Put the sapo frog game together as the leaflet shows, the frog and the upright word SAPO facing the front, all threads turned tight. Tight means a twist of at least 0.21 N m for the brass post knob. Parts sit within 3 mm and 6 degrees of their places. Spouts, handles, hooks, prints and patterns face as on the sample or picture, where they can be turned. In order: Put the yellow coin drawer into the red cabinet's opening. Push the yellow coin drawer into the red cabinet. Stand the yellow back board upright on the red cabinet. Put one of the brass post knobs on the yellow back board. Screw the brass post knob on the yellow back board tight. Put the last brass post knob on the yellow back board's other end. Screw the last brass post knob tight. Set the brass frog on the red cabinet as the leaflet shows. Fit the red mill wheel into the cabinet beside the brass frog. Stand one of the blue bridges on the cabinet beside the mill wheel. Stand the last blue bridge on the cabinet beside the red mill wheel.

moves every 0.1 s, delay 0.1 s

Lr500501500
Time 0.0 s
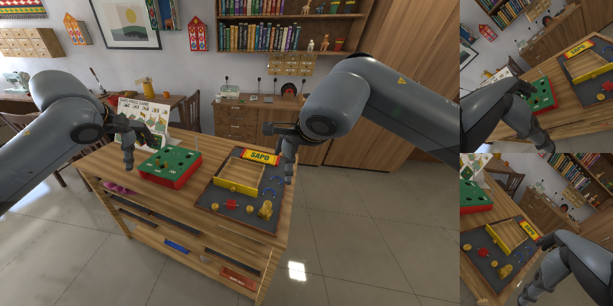C536 R536572339500600500512500599096t517487622i529606624m506607625r482607621e612549279 L435571352499600501487501401096t517513622i529394623m506393625r482393621e379572271 E507536

L503502501t500495502i499506501m500506500r501506500
L509506503502501500500t500489502i499511501m500512500r501512500
L518512508504503500500i499511501m500512500r501512500
L527519513505504499500t500489500i499512500m500512500r501512500
L535525517507505499500t500490500i499512500m500512500r501512500
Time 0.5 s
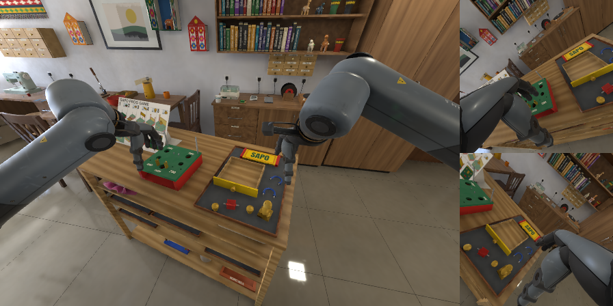C536 R536572339500600500512500599096t517487622i529606624m506607625r482607621e612549279 L442576355500600506484505401077t517501624i528408625m506407625r483408621e381574273 E507536

L542530519508505499500t500490500i499511500m500512500r501512500
L546532519509506498500t500489500i499511500m500512500r501512500
L548533517509506498500t500490500i499506500m500510500r501506500
L547534514509506498500t500491500i500505500m500505500r500505500
L548535512510507497500t500498500i500503500r500504500
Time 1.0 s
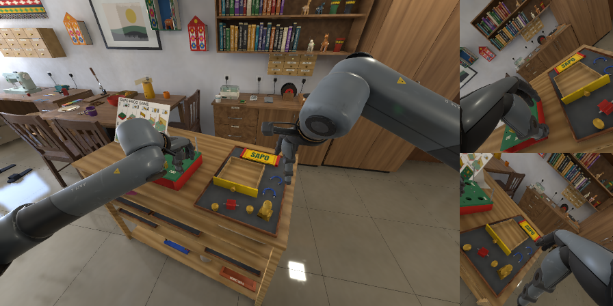C536 R536572339500600500512500599096t517487622i529606624m506607625r482607621e612549279 L464591365502598519475519405047t517486624i526422625m506423625r485422621e387580281 E507536

L547534512510507497500t501485498i499512498m500505499r500503500
L547534513509506497500t500497500i500502500m500502500
L547534515509506497500t500488498i500506499m500504499
L547535517509506497500t499504500i500496500m500499500
L546535517509506496500i500497500
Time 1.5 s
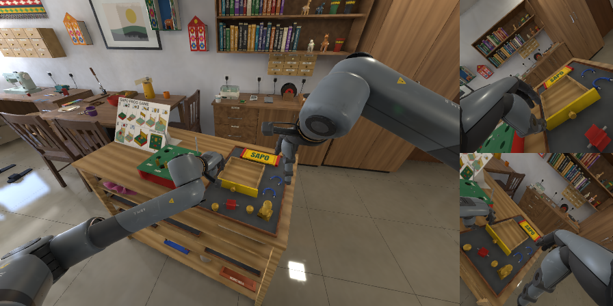C536 R536572339500600500512500599096t517487622i529606624m506607625r482607621e612548279 L493612374511593536464537415029t517475623i526430624m506427624r485425621e404599288 E507536

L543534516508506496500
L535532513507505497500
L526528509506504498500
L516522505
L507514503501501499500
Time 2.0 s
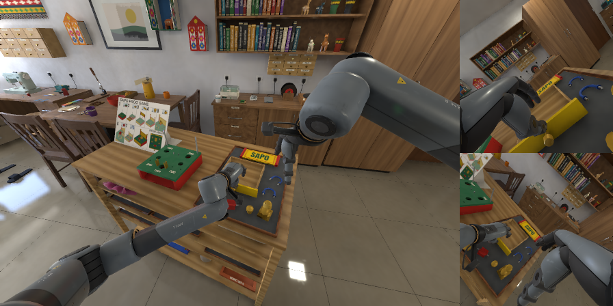C536 R536572339500600500512500599096t517487622i529606624m506607625r482607621e612549279 L510628380518588544458548423038t516480623i526426624m506426624r485425621e418609288 E507536

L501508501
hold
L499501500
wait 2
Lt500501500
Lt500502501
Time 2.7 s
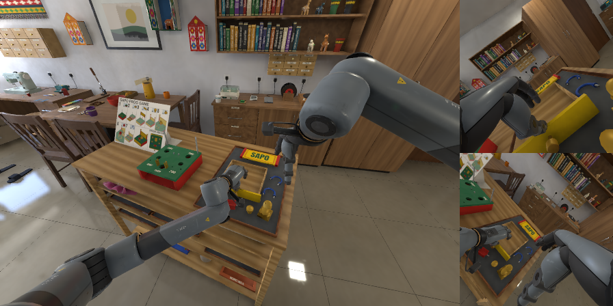C536 R536572339500600500512500599096t517487622i529606624m506607625r482607621e612549279 L511630381518588545458548423038t517480623i526426624m506426624r485425621e419610288 E507536

L500498498
L501495495
L503492491500499500500
L504491487t500499499
L503494486
L502499488t500499500
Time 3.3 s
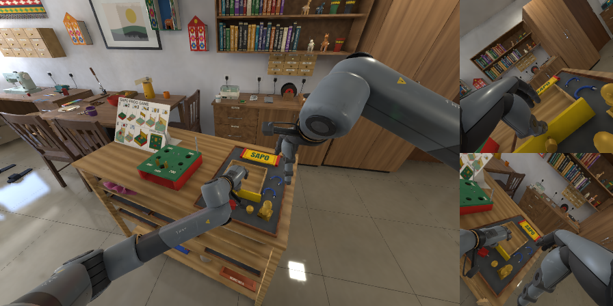C536 R536572339500600500512500599096t517487622i529606624m506607625r482607621e612549279 L512627377518588545459548422039t516482624i526426624m506426624r485425621e419610287 E507536

L502502493500499500500
L501505497
L501505499
Le498498502
hold
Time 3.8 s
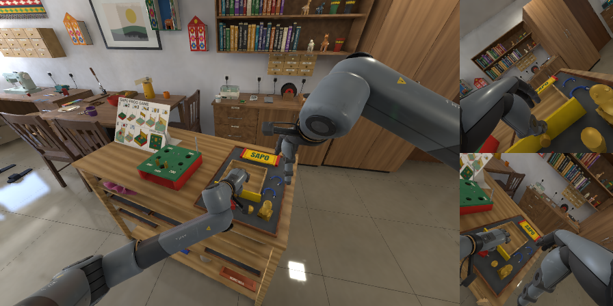C536 R536572339500600500512500599096t517487622i529606624m506607625r482607621e612549279 L512628373517588545459548422038t517481624i526426624m506426624r485425621e419612285 E507536

hold
Lt500499500r500501500
L499504502501501501500t500494500i500504501m500504501r500505500
L499509503
L499515503501500501500t500494500i500505500m500505500r500505500
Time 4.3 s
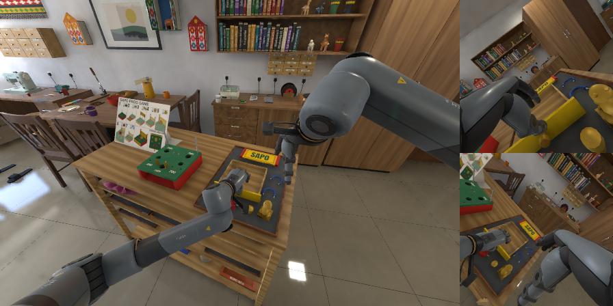C536 R536572339500600500512500599096t517487622i529606624m506607625r482607621e612549279 L512629374517587545459548423036t517479624i526427625m506427624r485427621e418611285 E507536

L500518503t500495500i499507500m500506500r500505500
L500518501501500500500t500495500i499507500m500506500r500505500
L500515500t500496500i499506500m500505500r500505500
L500511500t500495500i499507500m500506500r500505500
L500507500t500495500i499507500m500506500r500505500
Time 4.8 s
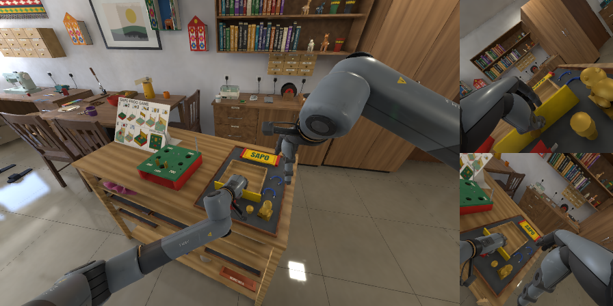C536 R536572339500600500512500599096t517487622i529606624m506607625r482607621e612548279 L512638375516587546458549423018t517471624i525436625m506435625r486435621e420614282 E507536

Lt500495500i500502500m500506500r500505500
Lt500495500i500501499m500501500r500506500
Lt501492497i499510497m500503498r501508500
Lt503478491i498519493m500508496
Lt505466482i498527489m500513494r501507497
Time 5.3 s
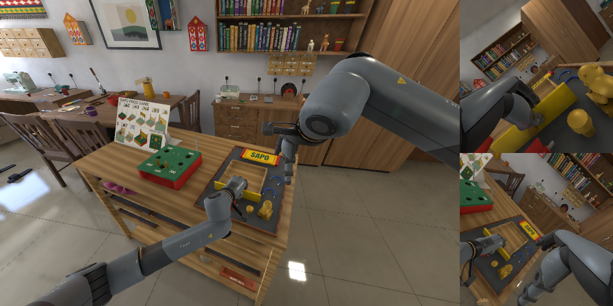C536 R536572339500600500512500599096t517487622i529606624m506607625r482607621e612549279 L512639375517587547458549424010t517466624i525439626m506440625r487443622e421615282 E507536

Lt505463480i498528488m500513494r501509496
Lt505464481i498527488m500511495
Lt505468484i498523490m500508497
Lt505467483i498523489
Lt505466482i498524489m500508496
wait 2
R502498501499499504500 L499504501t506466481i498524488m500509496r501510495
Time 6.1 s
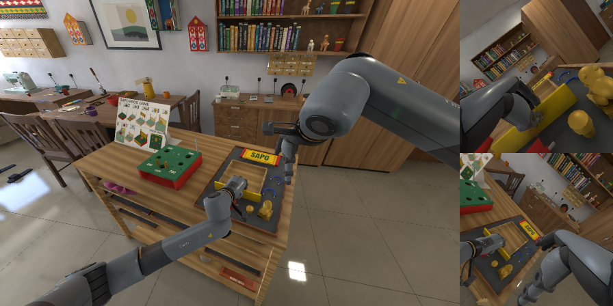C536 R536572339500600500512500599096t517487622i529606624m506607625r482607621e612549279 L512639375517587547458549424003t516463622i524442625m506443624r487444622e421615282 E507536

R504496501498498510500 L499501501
R507494501495498518500 L499497500
R509491501493497526500 L500490500
R511488501491496533500 L499479500
R512487500490497537500 L497469499e491488510
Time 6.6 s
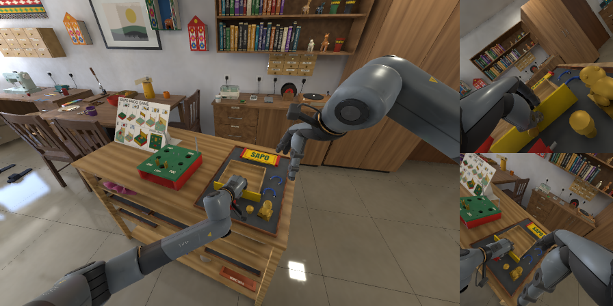C536 R538569339474596493507509599096t517487622i529606623m506607625r482607621e618553271 L512637375517587546458549423003t517463622i524442625m506443624r487445622e420614282 E507536

R512488501488498538500 L494459497
R511489502486499538500e502539485 L490451496
R510490501485500538500 L487446496
R509490501483501537500 L484444495500500500500
R508491500482502537500 L481445494e481476510
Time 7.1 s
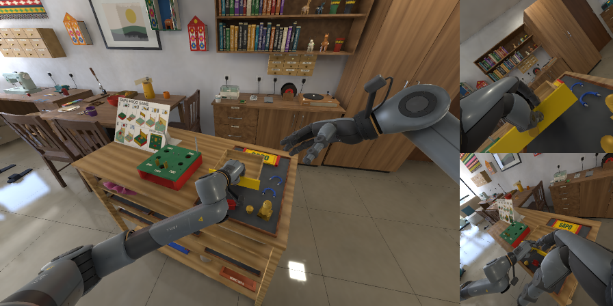C536 R542560339419552474489531594096t517487622i529606623m506607625r482607621e621571259 L508614373517587546459549423003t517463622i524442625m506443624r487445621e413606288 E507536

R507492499481502536500 L476448494
R507493499480502535500 L468457495
R506494499479502535500 L459467497
R506495498478502534500 L450480500
R507496497477502534500 L444490502e460478468
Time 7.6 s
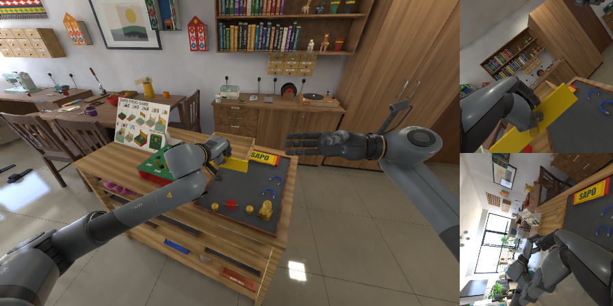C536 R547554339406479472465549580096t517487622i529606623m506607625r482607621e615592254 L492589371517588545459548423003t517463622i524442625m506443624r487445621e400594289 E507536

R508498497476502533500 L440496503e461475463
R509500496476502532500 L440498501t504466482e465476459
R511502497476502532500 L440500497500500500500e469475455
R512502498475502531500 L441500493e474472453
R512501500475502531500 L442499489501500500500e480473451
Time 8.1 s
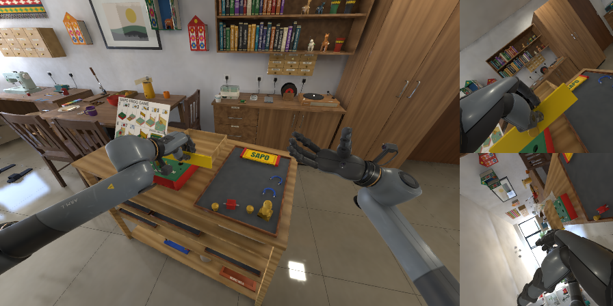C536 R553551339440420501436549559096t517487622i529606623m506607625r482607621e605610240 L460587371517588545458548423003t517463622i524442625m506443624r487445621e380580268 E507536

R514501503474502531500 L441498485e485476449
R517500510474501530500 L442498480e491484449
R519499518473501530500 L444499477e496494449
R522499527472501530500 L446500473m500508497r501509495e502504452
R523499531473502529500 L448501469
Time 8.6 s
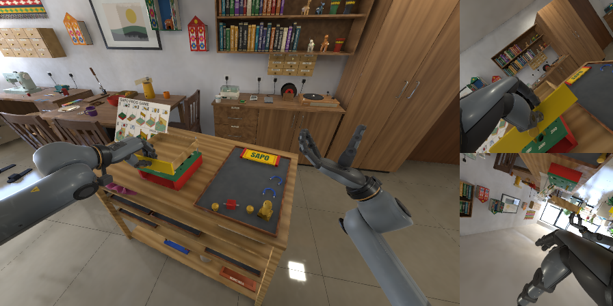C536 R564551346492412546414529541096t517487622i529606623m506607625r482607621e597618230 L429587362518587545458548423003t517463622i524442625m506443624r487445621e373569241 E507536

R522499531472502529500 L451505466
R520501529471502529500 L456511466
R516502526471502528500 L465522468
R513504521471502527500 L474534473
R512506515469502527500e523476518 L481546480499500499500
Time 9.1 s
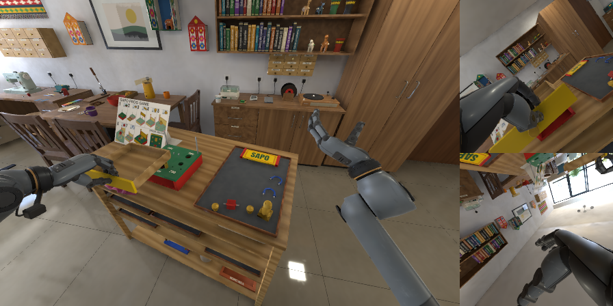C536 R577553363533455583407498536096t517487622i529606623m506607625r482607621e601614238 L405592345518587546458549423003t517463622i524442625m506444624r487446621e379578218 E507536

R509507507469502526500e523473516 L487553486
R506508498469502526500 L489555489
R505509490468502525500 L489552492e511517494
R503510480467502524500 L491543494e509515498
R500511473467502523500 L494533496e507513500
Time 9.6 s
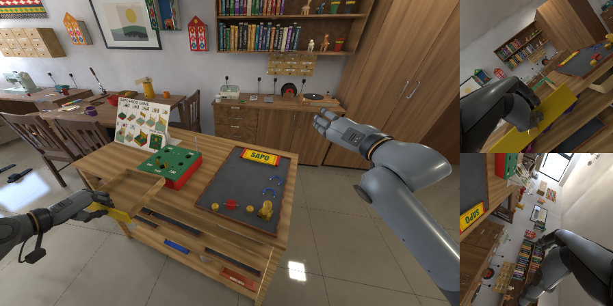C536 R582561365541528587415477548096t517487622i529606623m506607625r482607621e613599245 L396620337519588544459548423003t517463622i524442625m506444624r487446621e387588210 E507536

R497511466466501522500 L497521498e505509501
R495513463465501520500 L499511499e503505500
R495514466464500518500 Le502502500
R497515472463500517500 L500500500501500500500
R500514482466500515500
